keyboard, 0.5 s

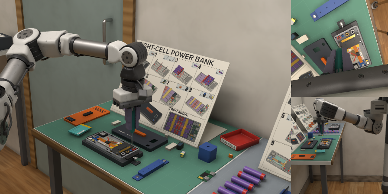R -24 514 1023, 0 100 0, -83 1 -55, 14. Base. Camera 1466, 1 38 92, 100 -3 0

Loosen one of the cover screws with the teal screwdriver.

> r7 e39 x14
